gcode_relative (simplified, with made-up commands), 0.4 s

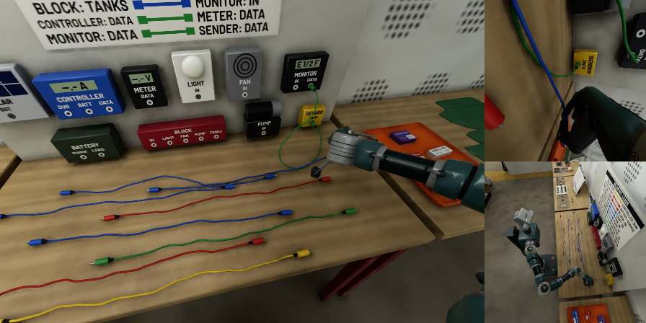R 571 -484 42, 5 -78 -63, 100 6 0, 2, tips 18 33 106, 18 58 108, 7 43 72, -10 40 64, -21 39 57. Base. Head -12 45. Camera 133 -22 520, 69 -14 -71, -21 -98 0

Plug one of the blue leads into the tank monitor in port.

G91 G1 X2.5 Y9.3 Z54.3 A-1.0 B2.3 C15.1 S0.0
M100 (thumb) 0.1 -1.2 1.2
M100 (index) -0.3 1.1 0.9
M100 (middle) 0.1 0.1 -4.7
M100 (ring) 0.1 -0.1 -4.5
M100 (little) 0.3 0.0 -2.7
